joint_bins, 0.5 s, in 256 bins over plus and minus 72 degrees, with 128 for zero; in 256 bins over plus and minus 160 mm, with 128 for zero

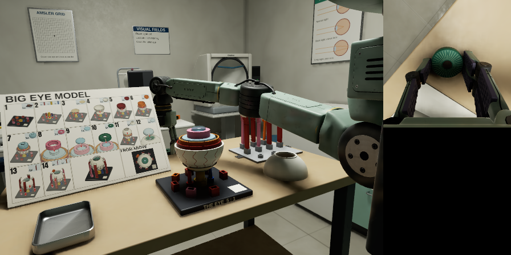R joints -2 101 -90 45 -83 97 83, 847 284 21, 0 0 -100, -58 -82 0, 54. Torso joints 581. Base. Camera -59 412 282, 95 -25 -20, -26 -96 -4

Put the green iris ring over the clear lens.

132 133 131 136 131 132 132 101 128 128 128 128
